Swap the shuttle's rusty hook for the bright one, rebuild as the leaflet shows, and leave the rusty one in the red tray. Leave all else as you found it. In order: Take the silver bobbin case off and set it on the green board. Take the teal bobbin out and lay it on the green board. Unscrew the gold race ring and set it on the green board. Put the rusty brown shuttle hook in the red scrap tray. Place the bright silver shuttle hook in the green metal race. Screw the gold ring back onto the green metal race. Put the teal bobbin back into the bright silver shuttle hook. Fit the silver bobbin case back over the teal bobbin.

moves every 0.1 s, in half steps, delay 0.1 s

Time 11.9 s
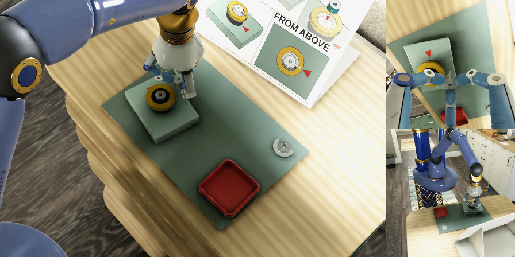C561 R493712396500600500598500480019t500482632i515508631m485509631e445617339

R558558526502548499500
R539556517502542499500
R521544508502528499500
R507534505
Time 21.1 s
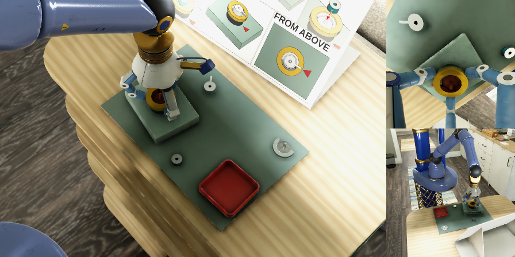C561 R481719391501600500443501418056t500464637i531518637m469518636e426617345

Rt500503503i494496499m506496499
R502498499500498500500t500508502i488493497m512493497
Rt500512499i482490493m518490492
R500500500500492500500t500513497
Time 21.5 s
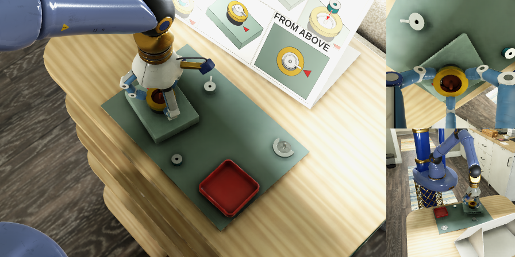C561 R481719391501600500444501417053t500465639i530517636m470517636e426617344

R500500500500480500500m516491493
R500502500500458500500i485490493
R500502500500434500500t500512495m517493493
R501500502500408500500i488487494m518495493
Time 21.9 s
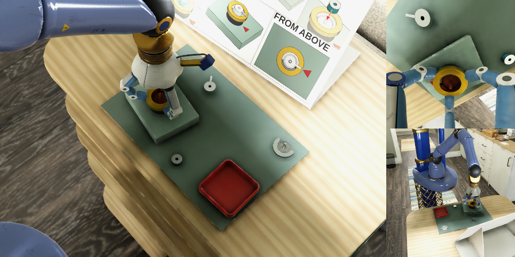C561 R481719391501600501463501407051t500466640i527519636m470514636e428616343

R501500502500390500500
R502500499500382500500
R502500499500380500500
R503502500500380500500
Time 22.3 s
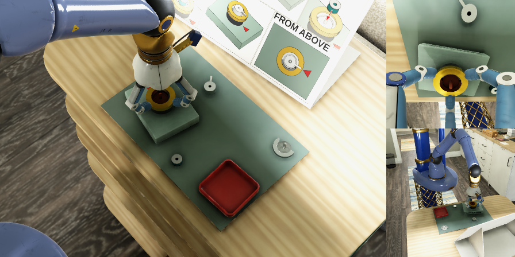C561 R481719391500600501529500404051t500466640i529517636m471516636e432614340

R501500502500384500500t500513495i486489494m515494494
R501500502500382500500
R501502502500382500500
R501502502500382500500
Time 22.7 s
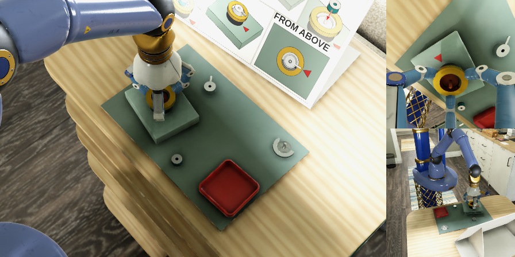C561 R481719391501600500595500470051t500466640i529517637m472516636e439612336

R501502502500380500500
R500502500500382500500
R500502500498382501500
R500502500498382501500
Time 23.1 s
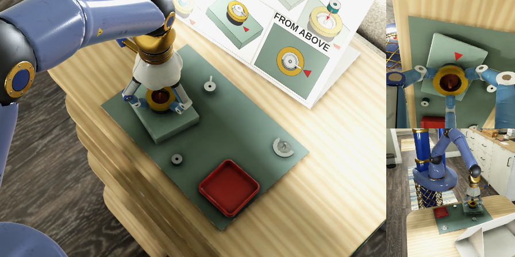C561 R481719391501600501585499553051t500466640i530517637m472516636e445612332

R500502500500382500500
R499502498500382500500t500514494i485488493m514494495
R499502498499382498500
R499502498497382500500
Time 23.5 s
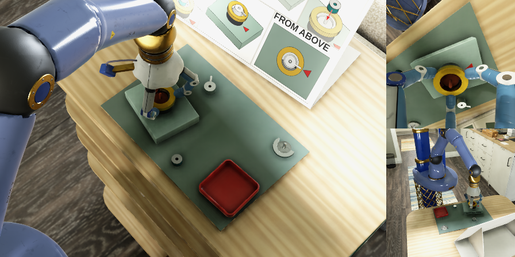C561 R481719391501600501514499599051t500466640i530517637m472516636e450612329

R499502498498382501500
R499502498498382501500
R500502497500382500500
R500502497500384500500
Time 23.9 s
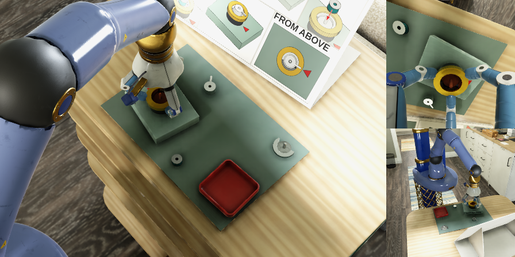C561 R481719391501600500442500582051t500466639i530517637m472517636e454613327

R500502497500382500500
R500502497497382500500
R502502496499382498500
R502502496500384500500
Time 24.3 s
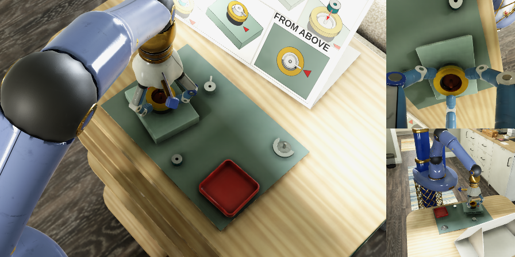C561 R481719391500600500400500499051t500466639i530517637m472517636e462615323

R502502496500382500500
R503502497499382498500
R503502497499384498500
R503502497498402501500
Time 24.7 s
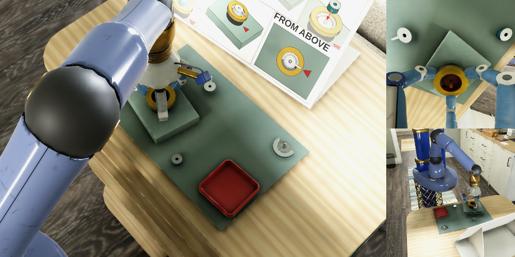C561 R481718391501600500436501424051t500466640i530517637m472517636e468618320

R503502497500426500500t500514494i486488494
R503502497500458500500
R503502497500484500500
hold
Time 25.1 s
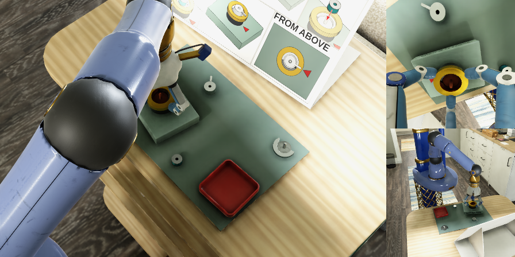C561 R481718391501600500476500403051t500466640i530517637m472517636e470619319

hold
R500500500500500500500
hold
Rm513494495
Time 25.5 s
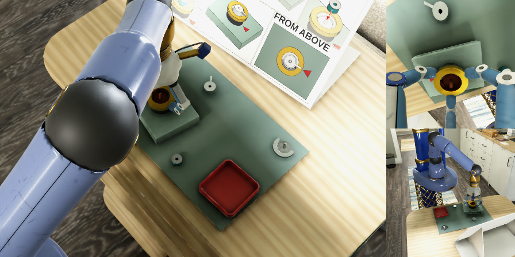C561 R481718391501600500477500403051t500466640i530517637m473517636e470619319

hold
R500500500500500500500
hold
Ri485489494m512493496
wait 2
R502502499500498500500t500507498i493495498m506497498
R504504499500496500500t500499500i500500501m501500500e510506494
